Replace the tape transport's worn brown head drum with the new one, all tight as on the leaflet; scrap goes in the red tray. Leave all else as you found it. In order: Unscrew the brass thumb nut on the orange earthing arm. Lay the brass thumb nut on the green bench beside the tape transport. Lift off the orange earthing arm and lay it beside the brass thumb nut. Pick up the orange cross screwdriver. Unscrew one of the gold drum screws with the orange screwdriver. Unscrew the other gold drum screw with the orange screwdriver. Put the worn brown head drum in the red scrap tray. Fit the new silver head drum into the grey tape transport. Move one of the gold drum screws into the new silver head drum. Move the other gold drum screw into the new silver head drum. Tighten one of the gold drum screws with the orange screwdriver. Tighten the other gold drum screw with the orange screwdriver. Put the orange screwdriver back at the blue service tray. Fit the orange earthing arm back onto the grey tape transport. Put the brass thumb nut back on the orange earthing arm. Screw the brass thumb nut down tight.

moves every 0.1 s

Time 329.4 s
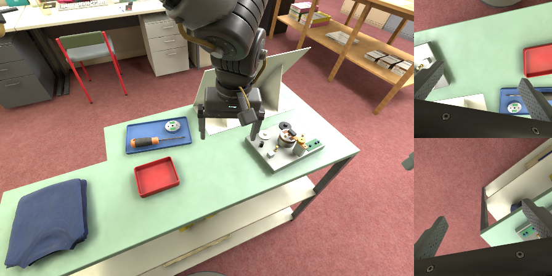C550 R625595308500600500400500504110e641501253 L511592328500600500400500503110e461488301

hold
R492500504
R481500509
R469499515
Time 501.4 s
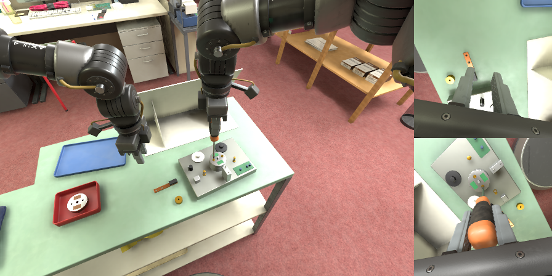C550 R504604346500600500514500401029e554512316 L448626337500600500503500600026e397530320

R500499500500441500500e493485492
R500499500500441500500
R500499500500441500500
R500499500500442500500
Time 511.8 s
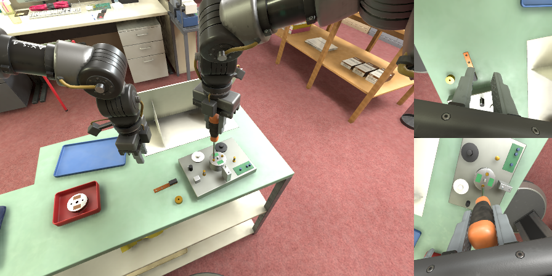C550 R504604347500600500592500460029e552507314 L448625337500600500503500600026e396529320

R501499500500441500500
R500499500500442500500e497495497
R500499500500442500500e501501501
R500500500500441500500e502502502
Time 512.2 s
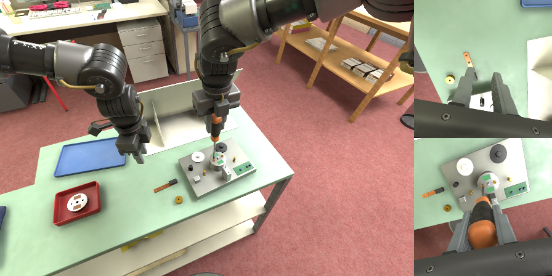C550 R504604347500600500589500546029e550505312 L448626337500600500503500600026e397530320

R500500500500441500500e500500500
R500499500500441500500e500499499
R500499500500441500500e501500500
R500499500500441500500e500500500
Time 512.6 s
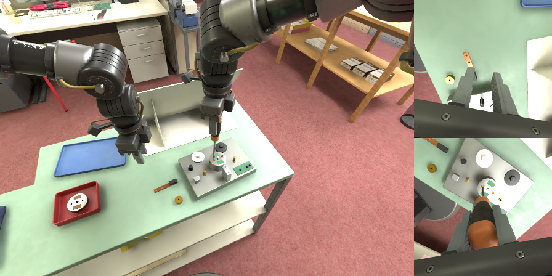C550 R504604347500600500519500598029e550505312 L448626337500600500503500600026e397530320

R500500500500441500500e499499499
R500501500499441500500e500501501
R500503499499443500500e500502501 L500499500
R500506499500455500500e499503501
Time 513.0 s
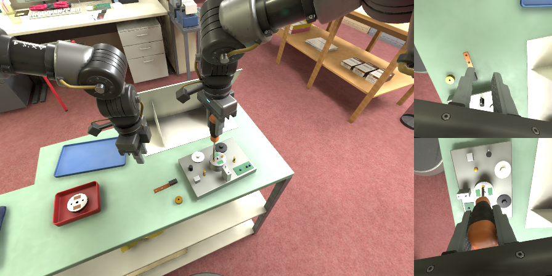C550 R504605347500600500439500579029e550505312 L448625337500600500503500600026e397529320

R500507500500469500500e501506503
R500504500500484500500e502506504
hold
R500501499500499500500
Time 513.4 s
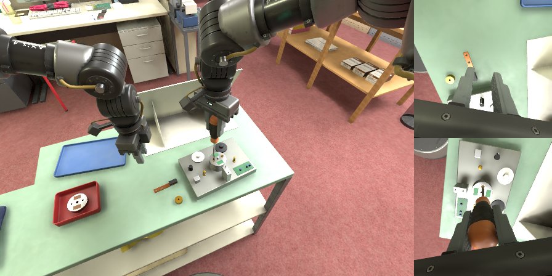C550 R504606347500600500424500564029e550507313 L448626337500600500503500600026e396530320

hold
R500501500500504500500
R500501500499525501500
R501501500500548501500
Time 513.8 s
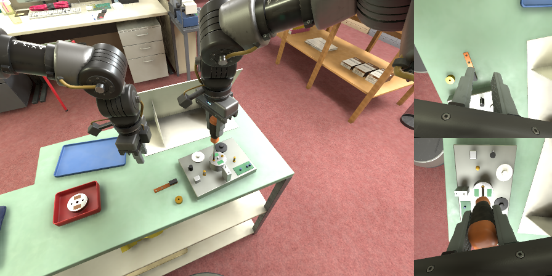C550 R504606347500600500442500582029e551508314 L448626337500600500503500600026e397530320

R500501500500557500500
R500501500500559501500
R500501500500559501500
R500501500500560501500
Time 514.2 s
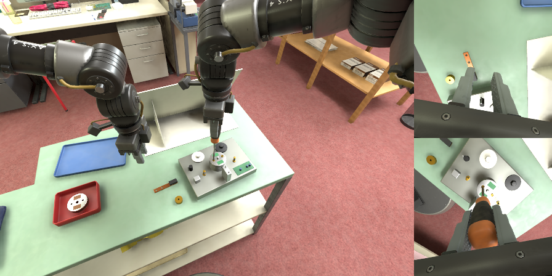C550 R504606347500600500527500596029e554513317 L448625337500600500503500600026e397529320

R500501500500559501500
R500501500500559501500
R500501500500559501500e503507503
R500501500500559500500e501503501
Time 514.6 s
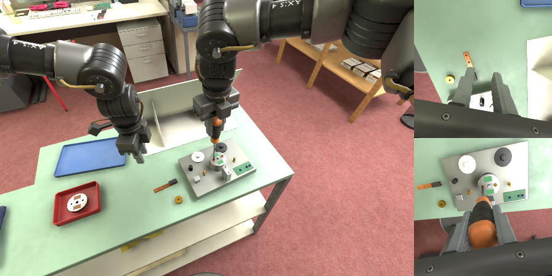C550 R504606347500600500592500539029e556518319 L448625337500600500503500600026e396530320

R500501500500559500500e499500500
R500501500500559500500e499500500
R500501500500559500500e499500500
R500501500500558500500e499498499
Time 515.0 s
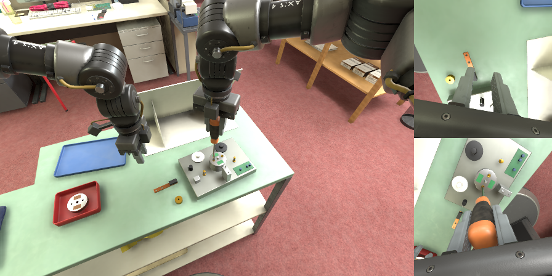C550 R504606347500600500588500452029e556518319 L448626337500600500503500600026e397530320

R500501500500558500500e500500500
R500501499500558500500e499500500
R500501500500559500500e500502501
R500501500500559500500e499501500
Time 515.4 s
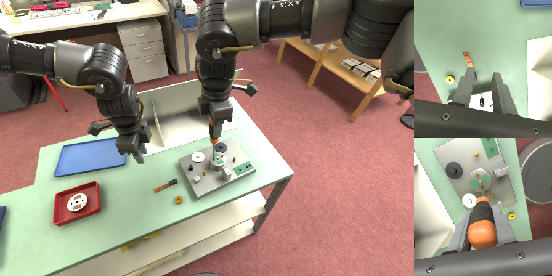C550 R504607347500600500518500402029e556518319 L448626337500600500503500600026e397530320

R500501500500559500500e499500500
R500501500500559500500e500500500
R500501500500558500500e500500500
R500501500500553500500e500501500
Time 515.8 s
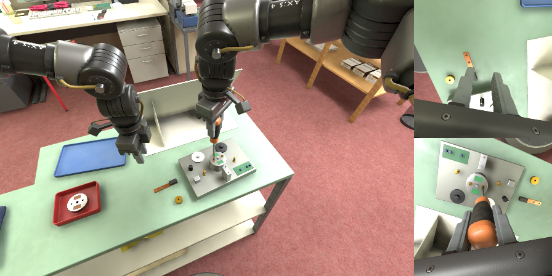C550 R504607347500600500436500423029e556518319 L448626337500600500503500600026e397530320

R500496500500522500500
R500492500499486500500
R501493500499461500500
R501496499500447500500
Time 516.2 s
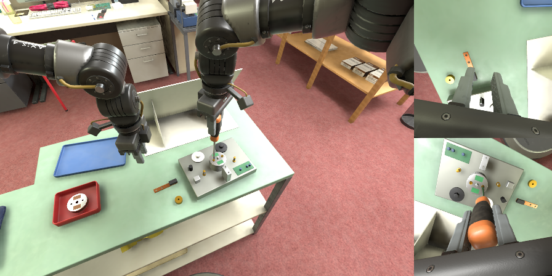C550 R504604347500600499459500409029e555515318 L448625337500600500503500600026e396529320

R500499499501442500500
R500499500500441500500
R500499500500441500500
R500499500500441501500e494486493
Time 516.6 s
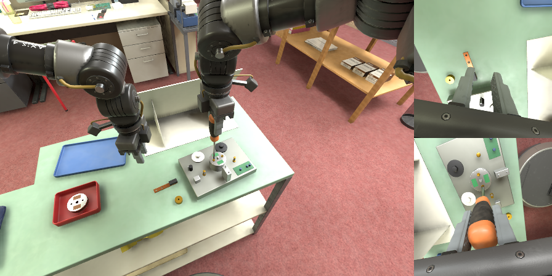C550 R504604346500600500547500412029e554510315 L448625337500600500503500600026e397529319

R500500500500442500500
R500499500500442500500
R500499500500441500500
R500500500500441500500e497494496
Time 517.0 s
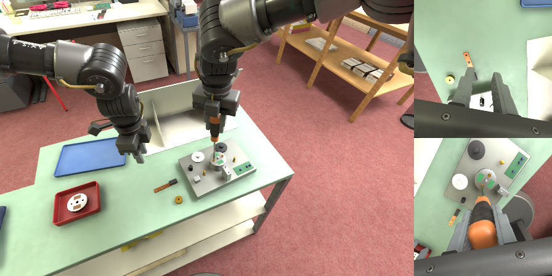C550 R504604347500600500598499481029e550505312 L448625337500600500503500600026e397529320

R500500500500441501500e501499500
R501499500500441501500e502501501
R500499500500441500500e500500500
R500500500500442500500e499500500
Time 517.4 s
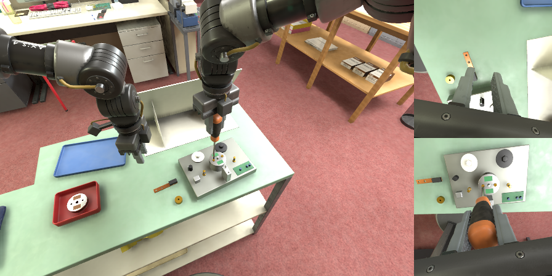C550 R504604347500600500576500565029e550505312 L448625337500600500503500600026e396530319

R500500500500442500500e500500500
R500500500500441500500e500500500
R500499500500441500500e500499499
R500499500500441500500e501500500
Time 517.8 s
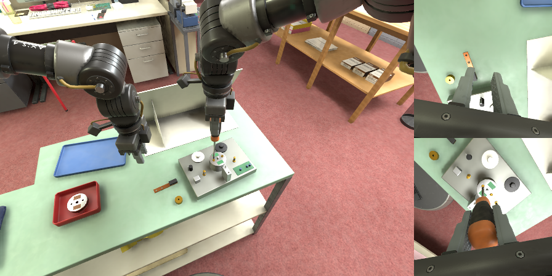C550 R504604347500600500497500600029e550505312 L448625337500600500503500600026e396529319

R500501499500442500500e500500500
R500503500500443500500e501503502
R500505500500455500500
R500506500500469500500
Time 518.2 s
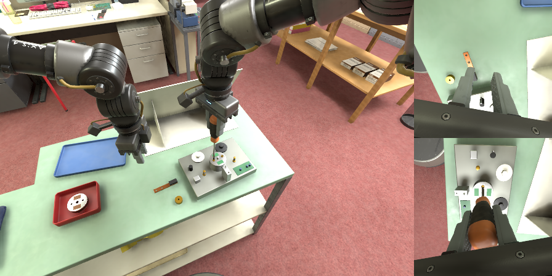C550 R504606347500600500430500571029e550506312 L448626337500600500503500600026e396530319

R500504499500484500500
hold
hold
R500501500499500500500
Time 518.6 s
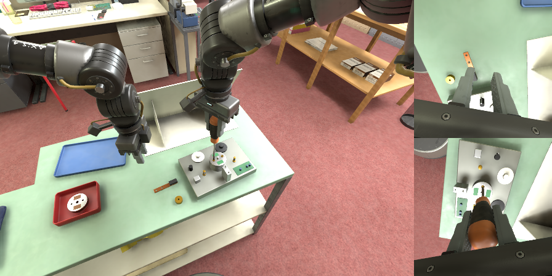C550 R504607347500600501423500564029e549505312 L448626337500600500503500600026e397530320

hold
hold
R500501500500522500500
R500501500500545500500
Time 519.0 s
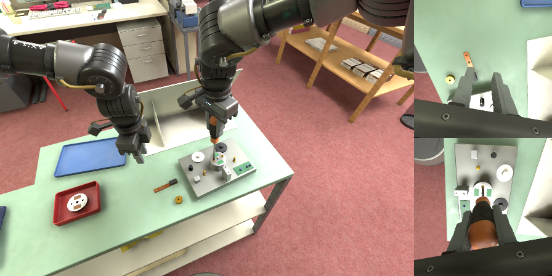C550 R504607347501600500440500580029e550506313 L448626337500600500503500600026e397530320

R500501500500553501500
R501501500500553501500
R501501500500554501500
R500501500500553501500
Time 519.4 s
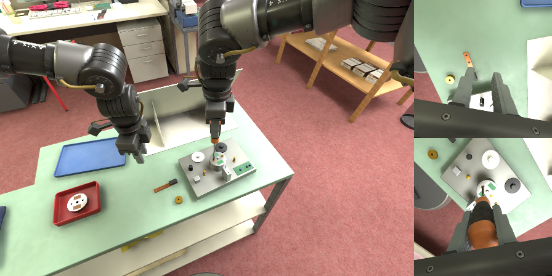C550 R504607347500600500516500599029e553511316 L448626337500600500503500600026e396530320

R500501500500554500500
R500501500500554500500
R501501500500554501500
R501501500500553501500
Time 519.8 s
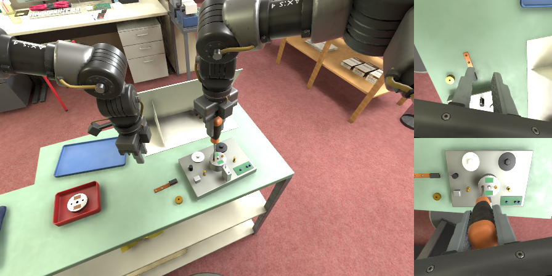C550 R504607347500600500582500557029e556517318 L448626337500600500503500600026e397530320

R500501500500553500500e501503501
R500501500500553500500
R500501499500554500500e500500500
R500501500500554500500
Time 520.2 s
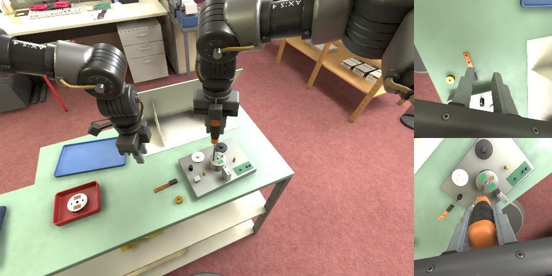C550 R504607347500600500598500480029e557518319 L448626337500600500503500600026e397530320

R500501500500554500500e499501500
R500501500500550500500
R500501500500531500500e500502501
R500501500500512500500
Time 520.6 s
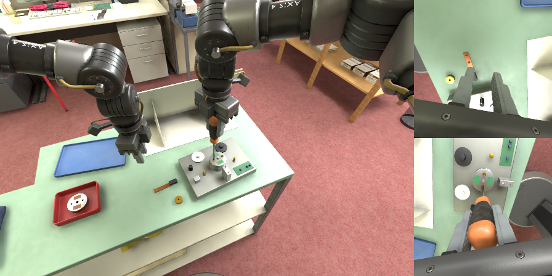C550 R504607347500600500572500430029e556519319 L448625337500600500503500600026e396530320

hold
hold
R500501500500494500500
R500500500500486500500
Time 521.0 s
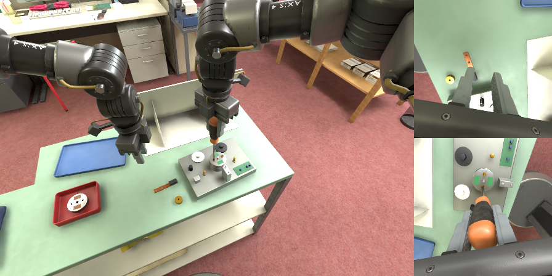C550 R504607347500600500576500434029e556519319 L448626337500600500503500600026e397530320

R500494500500475500500
R500488500500465500500
R501487500500456500500
R501488500500447500500e496480491
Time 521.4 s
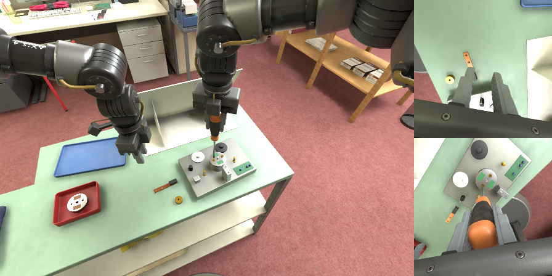C550 R504603347500600500599500487029e556514317 L448626337500600500503500600026e397530320

R503490501500444500500e495479490
R504491502500444500500
R504492503500444500500
R505493503500444500500
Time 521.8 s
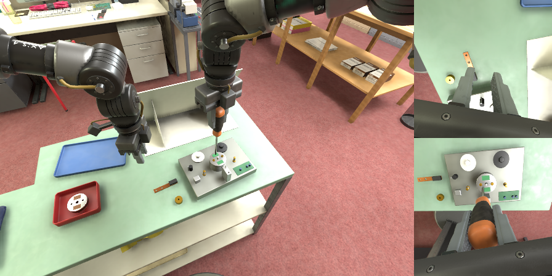C550 R506599348500600500575500567029e554506313 L448626337500600500503500600026e397530320

R506493503500443500500
R507494503500444501500
R507496504500443500500e501491494
R508497504500444500500e503497499
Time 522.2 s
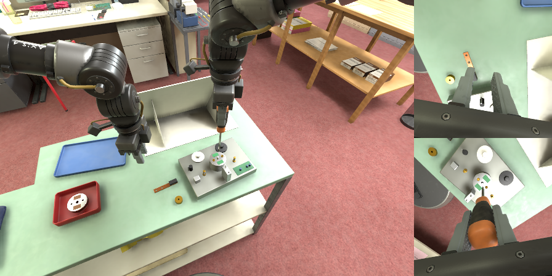C550 R509597349500600500498500600029e553500310 L448625337500600500503500600026e396529320

R508498504500443500500e505499500
R508499504500448500500e505500500
R505501502500468500500
R502502501
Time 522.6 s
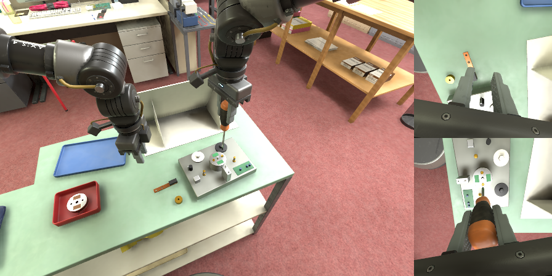C550 R511597350500600500441500581029e555500310 L448625337500600500503500600026e396529319

R500502500
R499501500500500500500
hold
hold
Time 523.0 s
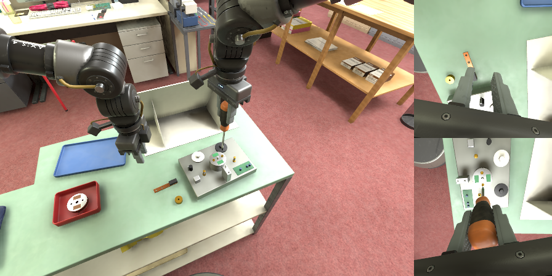C550 R511597351500600500441500581029e555500310 L448625337500600500503500600026e397529319

R501507500500485500500e502507505
R501514500500470500500e501509506
R501516500500467500500
R500513500500471500500
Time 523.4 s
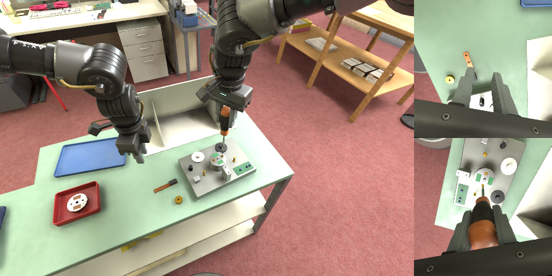C550 R511603351500600500414500551029e555503312 L448626337500600500503500600026e396530319

R500511499500482500500
R500509499
R500505499
hold
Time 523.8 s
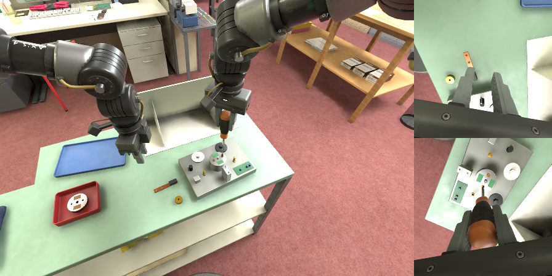C550 R511606351500600500409500542029e554504312 L448625337500600500503500600026e396530320

hold
hold
R500502500500524500500
R500502500500547500500
R500501500500556501500
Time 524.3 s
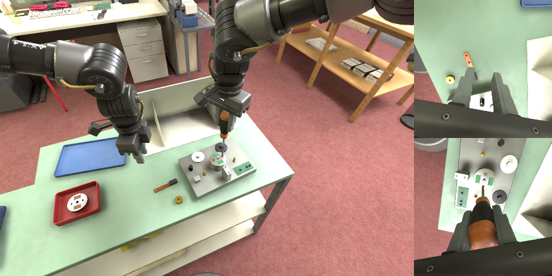C550 R511606351501600500429500570029e555506314 L448626337500600500503500600026e397530320

R501501501500557501500
R501501501500557501500
R500501500500557501500
R500501500500557500500
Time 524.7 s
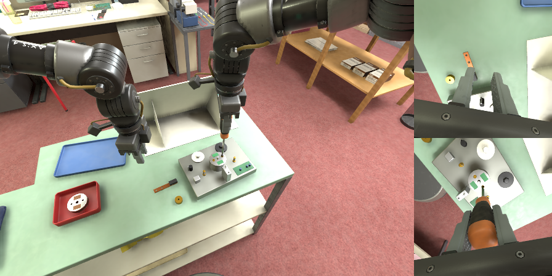C550 R511606351500600500506500600029e559512317 L448625337500600500503500600026e396530320

R500501500500557500500
R501501500500557501500
R501501500500556501500
R501501500500556500500e503508503
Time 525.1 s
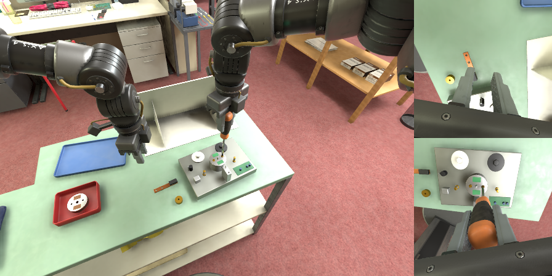C550 R512606351500600500579500561029e562518319 L448625337500600500503500600026e397530320

R500501500500556500500e500502501
R500501500500557500500e499500500
R500501500500557500500e499500500
R500501500500556500500e499500500
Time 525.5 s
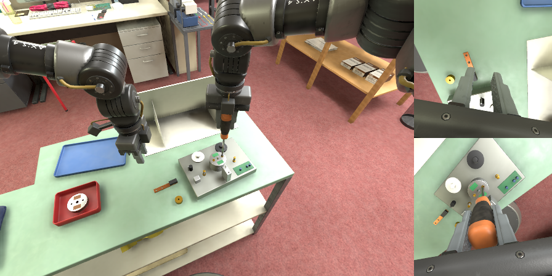C550 R512606351500600500598500480029e562518319 L448626337500600500503500600026e397530320

R500501500500556500500e500502501
R500501500500556500500e499500500
R500501500500557500500e500500500
R500501500500555500500e499500500
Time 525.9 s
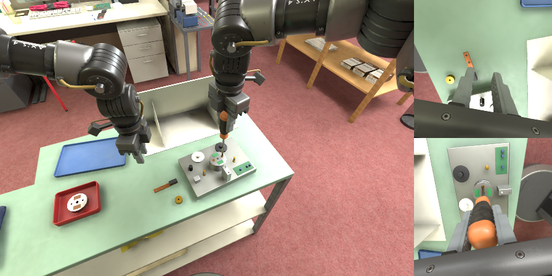C550 R512606351500600500550500413029e562518319 L448625337500600500503500600026e396530320

R500501500500556500500e499500500
R500501500500556500500e500500500
R500501500500556500500e499500500
R500501500500556500500e500503501
